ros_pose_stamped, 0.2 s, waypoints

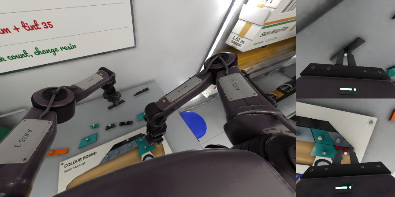R 276 -105 22, 0 0 -100, 38 -93 0, 23. L 622 94 10, 0 0 -100, -43 -90 0, 11. Base. Camera 129 -22 647, 58 -17 -79, -28 -96 0
right_pose: {position: {x: 0.2758, y: -0.1047, z: 0.0219}, orientation: {x: 0.981, y: 0.192, z: 0.000, w: 0.001}}
right_gripper: {position: 0.0235}
left_pose: {position: {x: 0.6220, y: 0.0941, z: 0.0096}, orientation: {x: 0.975, y: -0.223, z: -0.002, w: 0.000}}
left_gripper: {position: 0.0107}
base: {forward: 0.0000, left: 0.0000, turn_left: 0.000}

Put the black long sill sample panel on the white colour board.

right_pose: {position: {x: 0.2762, y: -0.1050, z: 0.0443}, orientation: {x: 0.981, y: 0.193, z: 0.000, w: 0.001}}
left_pose: {position: {x: 0.6219, y: 0.0938, z: 0.0324}, orientation: {x: 0.975, y: -0.223, z: -0.002, w: 0.000}}
left_gripper: {position: 0.0000}
base: {forward: -0.0001, left: 0.0001, turn_left: 0.000}
